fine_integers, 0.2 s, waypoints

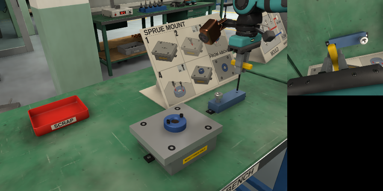R 624 -266 121, 0 0 -100, 33 95 0, 15. Camera 457 479 422, 56 -68 -48, -79 -60 -7
62440,-26587,12050,-5176,-30970,7,1504

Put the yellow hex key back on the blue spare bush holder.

62478,-26553,11552,-5175,-30972,2,41
